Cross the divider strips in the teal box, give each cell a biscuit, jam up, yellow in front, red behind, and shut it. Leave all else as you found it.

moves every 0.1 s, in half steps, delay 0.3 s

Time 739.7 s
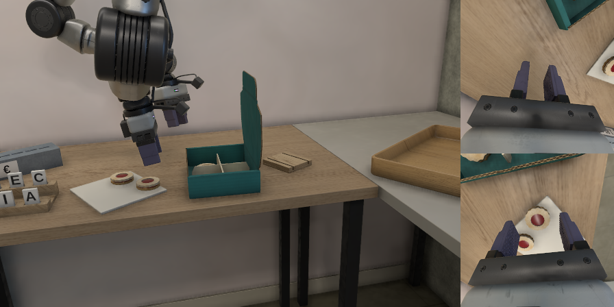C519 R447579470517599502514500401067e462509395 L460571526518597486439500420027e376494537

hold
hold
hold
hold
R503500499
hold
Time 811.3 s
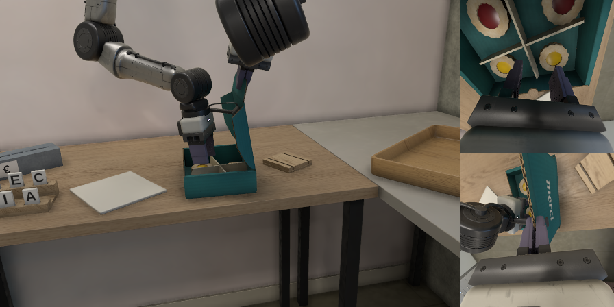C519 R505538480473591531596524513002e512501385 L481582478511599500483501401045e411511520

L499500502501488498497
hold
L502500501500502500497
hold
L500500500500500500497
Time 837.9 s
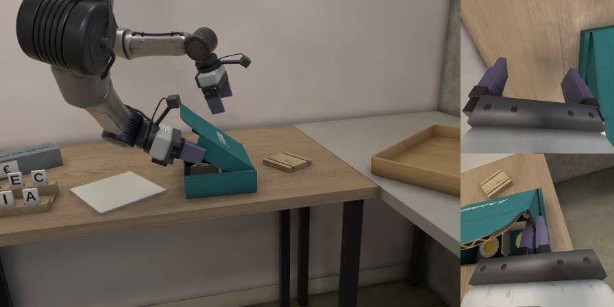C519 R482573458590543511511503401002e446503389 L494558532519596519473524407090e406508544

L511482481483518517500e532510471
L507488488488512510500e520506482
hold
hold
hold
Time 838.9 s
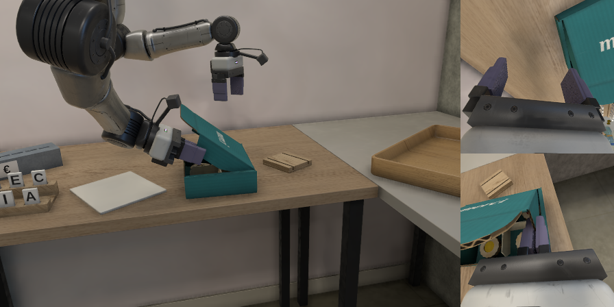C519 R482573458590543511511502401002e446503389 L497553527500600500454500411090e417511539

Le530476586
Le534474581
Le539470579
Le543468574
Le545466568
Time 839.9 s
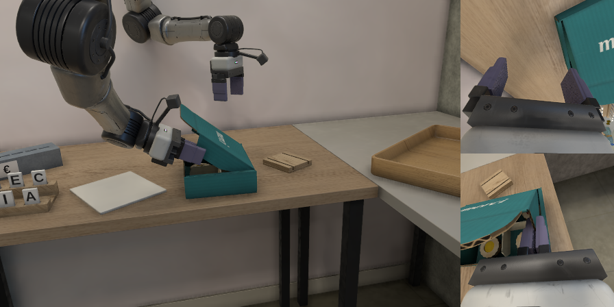C519 R482573458590543511511502401002e446503389 L497553526500600500455500411090e432499575

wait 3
L499500497
L501506492499504504500
L503518482497510509500
L504528472494516515500
L506536460492522521500
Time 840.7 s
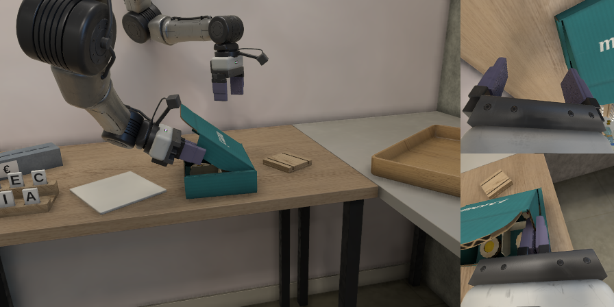C519 R482573458590543511511503401002e446503389 L497553526500600500454500411090e432499575

L506542449489530524500
L508544439486536527500
L507544434483538530500e575512453
L511538431482540532500e583506448
L515532431480542531500e587502443
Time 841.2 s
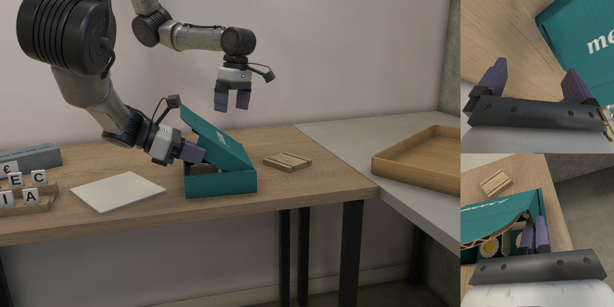C519 R482573458590543511511503401002e446503389 L499562517483598494439485422090e440503569

L515524431477544532500e586498436
L517518436478542530500e584494435
L520510441478538526500e581488438
L521502450478534524500e573484442
L520496458482528521500e565480445
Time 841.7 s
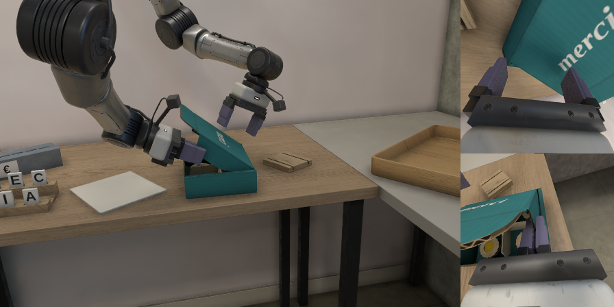C519 R482573458590543511511503401002e446503389 L502571498451586490424452457090e465504551

L521494465485524518500e557478449
L519492473487518512500e545482459
L516492480488514508500e533486469
R499500502 L511494487493510506500e523488479
L507498494497506503500e514492486
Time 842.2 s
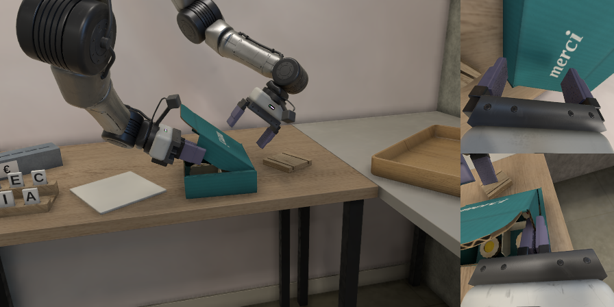C519 R482573458590543511511502401002e446503389 L508570487434575491427434485090e481499538

L503498497
hold
hold
L485514499
L473526498499500502500
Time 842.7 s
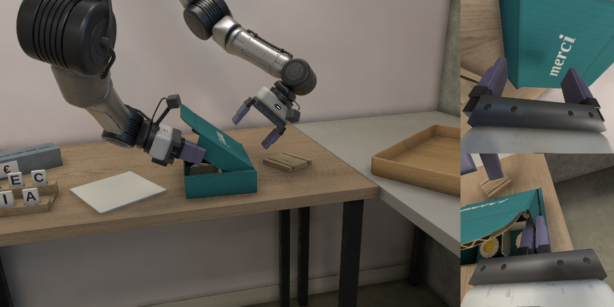C519 R482573458590543511511503401002e446503389 L509569486432573492428431491090e484497535

L462536499
L465536498
L470530500
R500500500500500500514 L481520499
L492510499500498500500
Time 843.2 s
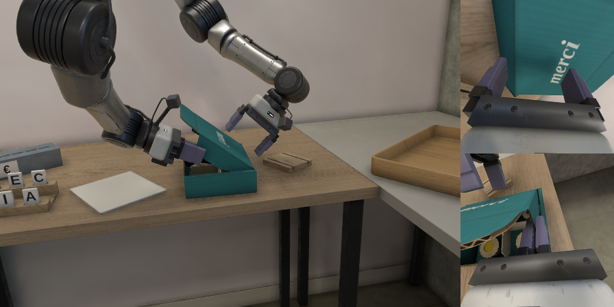C519 R482573458590543511511503401002e446503389 L503576485431572491429431491090e481500534

hold
hold
hold
hold
hold
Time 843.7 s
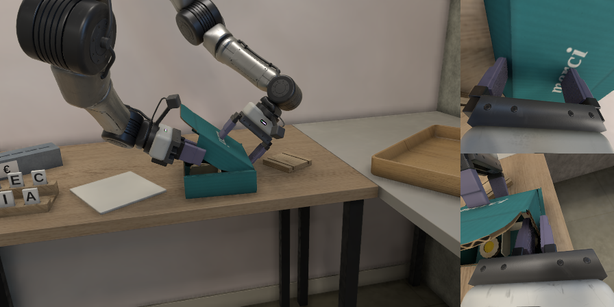C519 R482573458590543511511502401016e446503389 L500578485431572491429431490090e479501533

hold
R498498499
R482492497
R462482494
R433468492
R415458492498498499500
R413452498488488498500
R429450508474474495508
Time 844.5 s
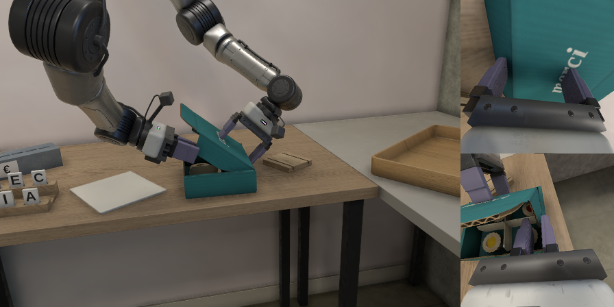C519 R475569457590543511511503401016e442500387 L500578485431572491429431490090e479501533

R462456522456458492500
R492462533444446490500
R509468540436438489500
R509470540436438489500
R507470539436438489500
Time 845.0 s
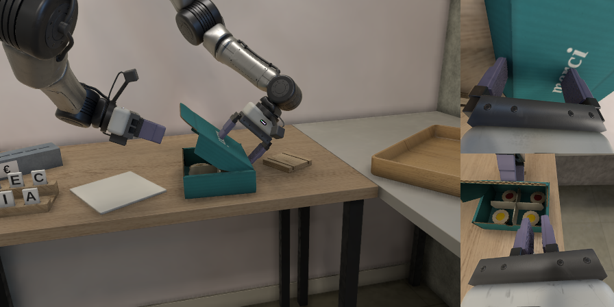C519 R461558461587544523537475410023e436495382 L500578485431572491429430490090e479501533

R507470539436438489500
R508470537436438489500
R506470536438438488500e503500493
R504476529448448489500e505502498
R504482523460460492500e506504502
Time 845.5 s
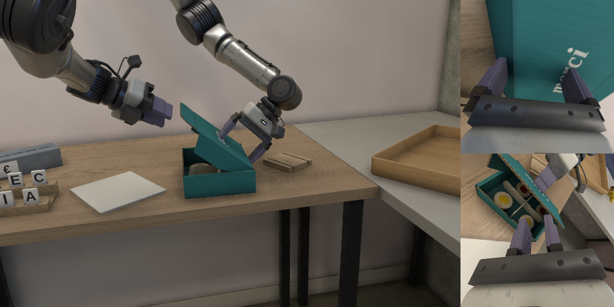C519 R463550471573555540567433468024e437493377 L500578485431572491429431490090e479501533

R501490513478478496500
hold
hold
hold
hold
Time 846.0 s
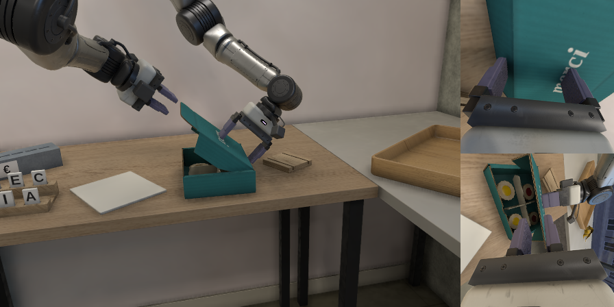C519 R464546476564563543567426509024e438494377 L500578485431572491429430490090e479501533

R515506499499500504500
R530512500497500507492
R542522503499500508500
R539530504
R533530504499500502500
R522522504
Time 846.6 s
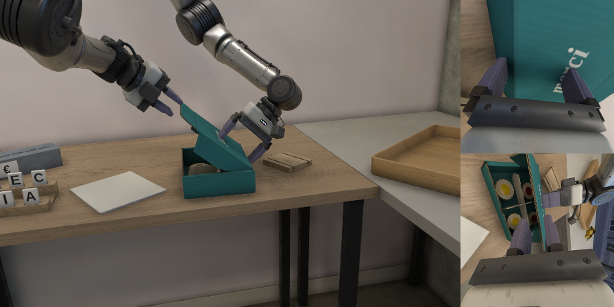C519 R467548476562566543569428509024e439494377 L500578485431572491429430490090e479501533

R512512502
hold
hold
R500500500500500500484
hold
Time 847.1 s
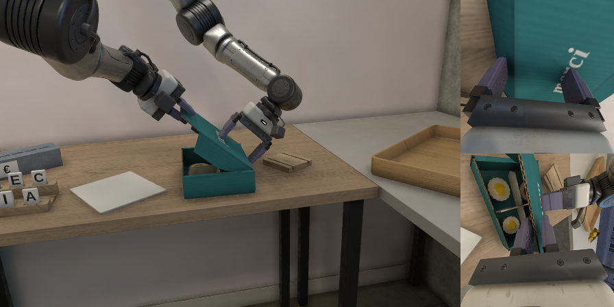C519 R474553477561566543570429509016e444498379 L500578485431572491429430490090e479501533

hold
hold
hold
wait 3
R498502499502500490500
R496506499503500475500
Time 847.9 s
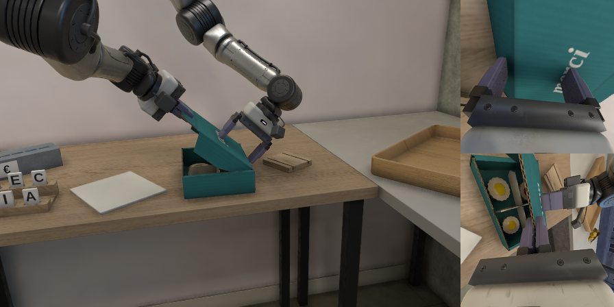C519 R474554477561566543570429509002e444498379 L500578485431572491429430490090e479501533

R494510500505500457500
R494514500506500445500e514518526
R494516500507500436500
R496514500507500434500
R497514501507500434500 L500500500
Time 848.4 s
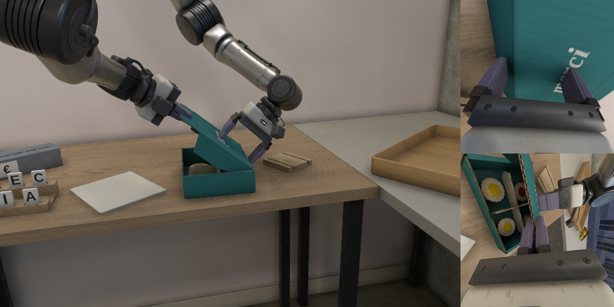C519 R473555476574551544554416507002e444499382 L500578485431572491429431490090e479501533

R497514501507500434500
R499514502507500434500
R502514501508500437500
R504512501506500449500
R506508502505500463500
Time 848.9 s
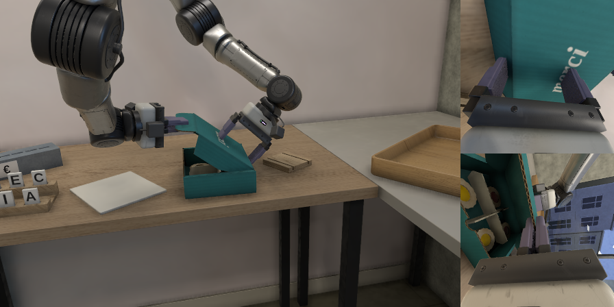C519 R471559476589499546499400500002e450507398 L500578485431572491429431490090e479501533

R504504501503500480500
R502500501500500494500
R501498498498502512500
R499496497497502526534
R499494497496500539500
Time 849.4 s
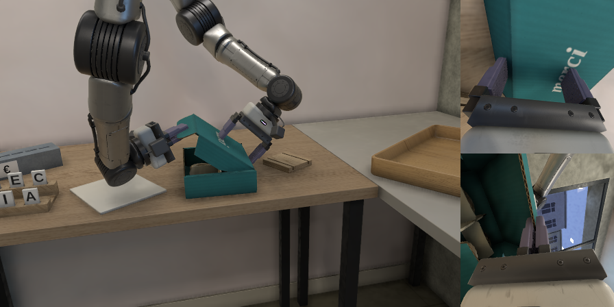C519 R472561477583468546467406495002e454510411 L500578485431572491428431490090e479501533

R499490497494500545500
R501490498494500545500
R500490500495500543500
R500492500496500533500
R498494499498500523500
